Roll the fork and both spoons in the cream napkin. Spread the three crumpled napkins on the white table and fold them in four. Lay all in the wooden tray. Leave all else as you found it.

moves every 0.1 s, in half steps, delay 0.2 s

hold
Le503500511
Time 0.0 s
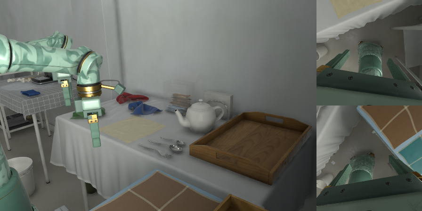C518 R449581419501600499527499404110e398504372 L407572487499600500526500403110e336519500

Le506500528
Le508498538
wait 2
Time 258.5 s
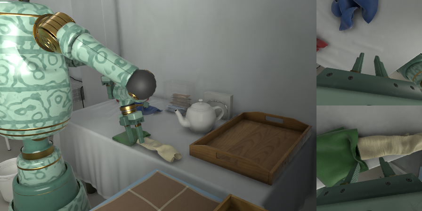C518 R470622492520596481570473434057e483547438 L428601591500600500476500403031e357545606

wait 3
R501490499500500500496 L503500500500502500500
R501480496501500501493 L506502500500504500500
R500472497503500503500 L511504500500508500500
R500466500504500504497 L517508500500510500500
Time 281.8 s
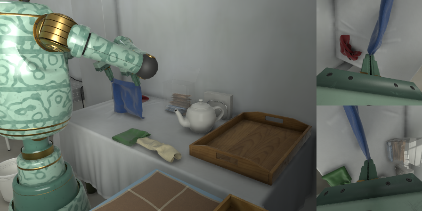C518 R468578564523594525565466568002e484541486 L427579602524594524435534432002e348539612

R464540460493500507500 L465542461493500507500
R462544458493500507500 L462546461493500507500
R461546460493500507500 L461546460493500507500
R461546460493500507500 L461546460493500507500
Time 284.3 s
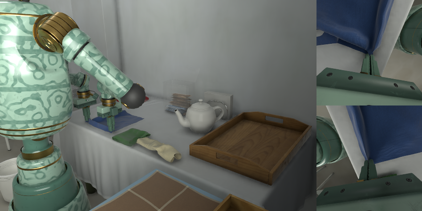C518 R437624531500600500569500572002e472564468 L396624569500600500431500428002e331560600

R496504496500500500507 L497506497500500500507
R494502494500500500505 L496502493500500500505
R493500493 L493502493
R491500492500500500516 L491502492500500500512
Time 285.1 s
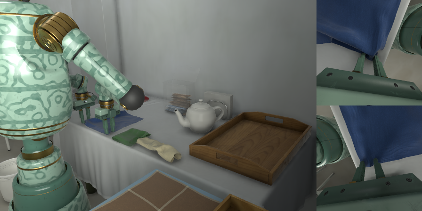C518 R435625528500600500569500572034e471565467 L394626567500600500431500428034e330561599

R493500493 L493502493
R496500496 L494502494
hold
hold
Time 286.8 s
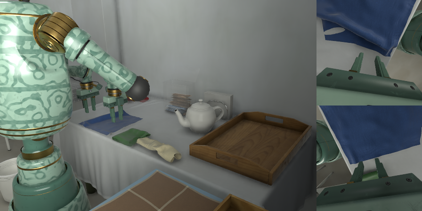C518 R445614540500600500569500572034e476558475 L401614577500600500436500424034e334554605

R557510568 L555510547501482499500
R557516571501500499497 L556514548501480499497
R552518567 L556516545501480499500
R545516560 L549516539501484499500
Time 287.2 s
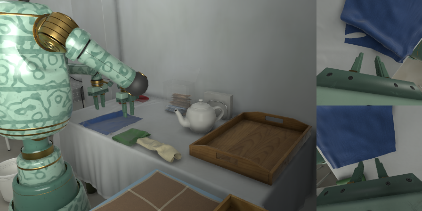C518 R458615555499600499569501572034e474556485 L412615588500600500444499417034e342553605

R532512545 L536512526501488499500
R522508529 L524508518501490499500
R512504514 L511504508
hold
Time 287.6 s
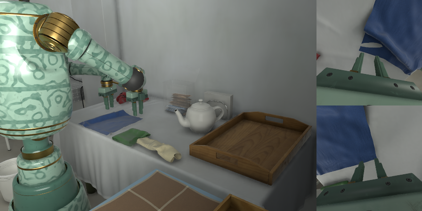C518 R467618568499600499569501572031e469554497 L423618597499600500454499411031e351553602

hold
hold
R496508499500498500500 L500508500500506500500
R493514499500496500500 L500516500500514500500
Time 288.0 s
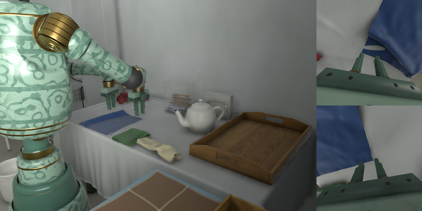C518 R469619569500600500569500572031e468553498 L424619598500600500457500410031e353553602

R490522499500494500500 L499524499500522500500
R490526496501492499500 L499528499500526500500
R490524496501492499500 L500526500500522500500
R491516497 L500518500501518499500
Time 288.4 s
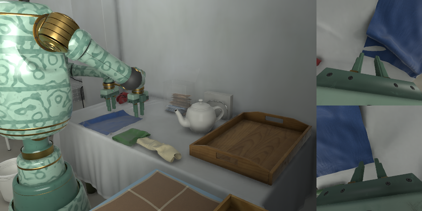C518 R468622569500600500567501574031e467555498 L424622598500600500448500414031e353554601

R494508500500498500500 L500510500501510499500
hold
hold
hold
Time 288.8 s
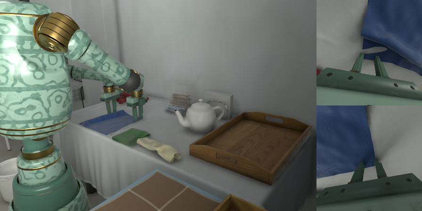C518 R466625569500600500564500577031e466556498 L424626598500600500437500422031e353556599

L499500501
L497500506500500500500
L496500513500502500500
L495500520
L495500523500502500500
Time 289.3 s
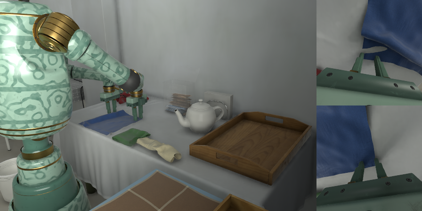C518 R466625569500600500564500577031e466556498 L424626599500600500437500422031e353556599

L496500524500502500500
L495500523
L495500520500502500500
L496500516
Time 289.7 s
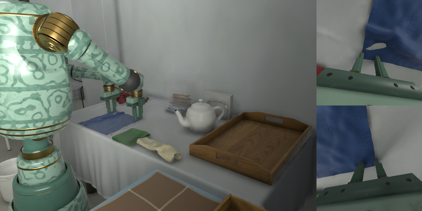C518 R466625569500600500564500577031e466556498 L423626603500600500436500423031e353555600

L497500511501502499500
hold
hold
hold
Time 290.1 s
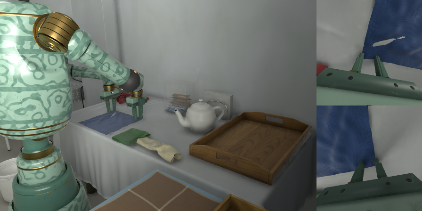C518 R466625569500600500564500577031e466556498 L422626606500600500435500424031e352554601

hold
hold
L501502499
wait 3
R501502501 L503502503
R503502503 L507502507500502500500
R507502507500502500500 L513502512500502500497
R509502508 L514502514500502500509
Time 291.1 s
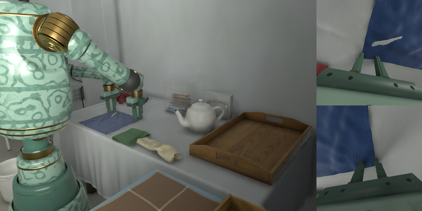C518 R466625569500600500564500577031e466556498 L422626607500600500435500424032e352554601

R510502507500502500500 L513500512
R507502504 L510500510
R504496501 L506494506
R501488501 L503484503
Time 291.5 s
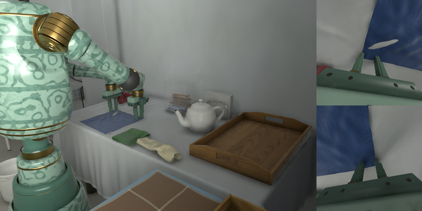C518 R468625570500600500565500576031e465555500 L425626609500600499434499425031e356554600

R501480501 L500480500
R500480500 L499480499
R500488497 L500488500
hold
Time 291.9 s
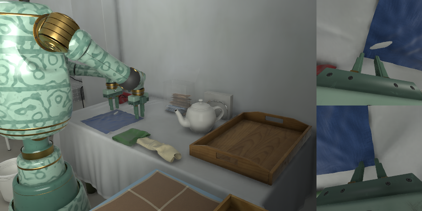C518 R468623571500600500565500576031e466554500 L426624610500600500434500425031e356553601

R500498500
hold
L499498499
hold
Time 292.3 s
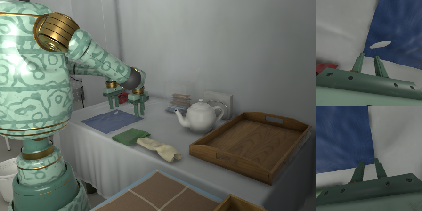C518 R468622571500600500565500576031e467554500 L426622610500600500434500425031e356552601

R499502499500502500500 L499502499500502500500
R499506499 L500506497
R499510499500504500500 L500512497500502500500
R499514499500506500500 L500516497500504500500
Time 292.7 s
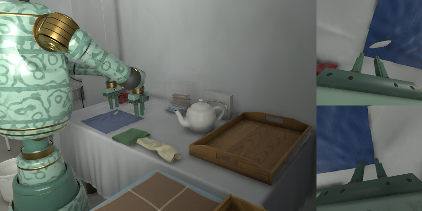C518 R468622571500600500566500575031e466554500 L426623610500600500433500426031e355552601

R497516497500506500500 L500516494
R497514497500504500500 L500514494500504500500
R499510499500504500500 L500510497
hold
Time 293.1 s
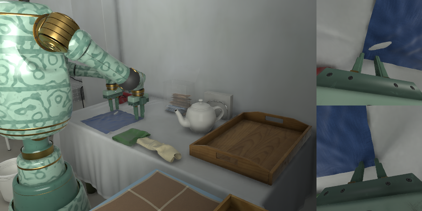C518 R468625571500600500568500573031e465555500 L426626609500600500431500427031e356553600

hold
R500504497500500500496 L499504499500500500496
hold
hold
